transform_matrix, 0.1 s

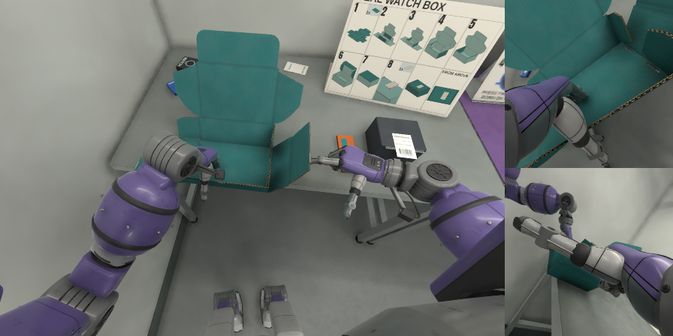R 344 -209 918, 32 55 -77, 38 67 64, 40, tips 123 19 41, 29 108 122, 5 40 64, -10 37 59. L 370 82 878, -18 5 -98, -96 23 19, 96, tips 15 13 123, 21 -106 124, 4 -106 125, -13 -107 121. Base. Head -6 60. Camera 102 -7 1388, 50 -5 -87, -10 -99 0
right matrix: -0.865 0.383 0.325 0.344 0.502 0.665 0.553 -0.209 -0.004 0.641 -0.767 0.918; gripper: 0.040; thumb: 0.123 0.019 0.041; index: 0.029 0.108 0.122; middle: 0.005 0.040 0.064; ring: -0.010 0.037 0.059
left matrix: -0.235 -0.955 -0.181 0.370 -0.972 0.229 0.049 0.082 -0.005 0.188 -0.982 0.878; gripper: 0.096; thumb: 0.015 0.013 0.123; index: 0.021 -0.106 0.124; middle: 0.004 -0.106 0.125; ring: -0.013 -0.107 0.121
base: 0.000 0.000 0.000
head: -0.101 1.050

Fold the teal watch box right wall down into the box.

right matrix: -0.892 0.352 0.284 0.351 0.452 0.690 0.566 -0.201 0.003 0.633 -0.774 0.927; gripper: 0.041; thumb: 0.123 0.019 0.042; index: 0.029 0.111 0.121
left matrix: -0.236 -0.950 -0.205 0.369 -0.972 0.230 0.052 0.083 -0.003 0.211 -0.977 0.873; thumb: 0.015 0.012 0.123; index: 0.021 -0.105 0.125; middle: 0.004 -0.109 0.125; ring: -0.012 -0.107 0.122
